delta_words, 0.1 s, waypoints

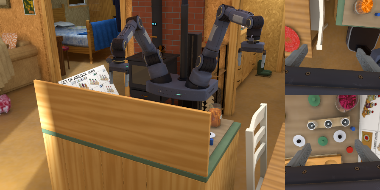R -155 537 1644, -5 100 -8, -85 0 52, 98. L 574 428 1566, 0 100 0, -85 0 52, 110. Base. Camera 783, -1 35 94, 100 3 0

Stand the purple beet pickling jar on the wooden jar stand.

R left 74 down 47 near 46 tipaway 0 L right 0 B501500500
